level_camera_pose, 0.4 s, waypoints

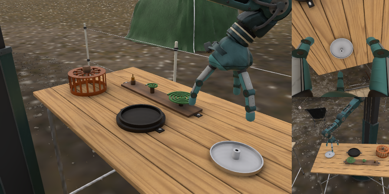R 203 264 556, 3 100 0, 99 -3 -13, 148, tips 0 -83 153, 72 42 153, -72 42 153. Base. Camera 411, 0 41 91, 100 0 0
R551566389503600500599497487148t500500500i500500500m500500500 B500500500

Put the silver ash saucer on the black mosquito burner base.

R551567388503600500591498542118t500515500i484491500m516491500
